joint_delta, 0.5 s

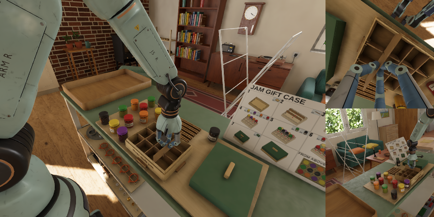R joints 16 19 120 2 34 -109, 385 -120 95, 1 -2 -100, -1 100 -2, 0, tips 0 -9 146, 5 4 146, -6 4 146. Torso joints 283. Base. Camera 60 -373 533, 62 56 -55, 68 -73 4

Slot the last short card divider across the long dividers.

R494521480487518516527t500523485i474484477m527483476
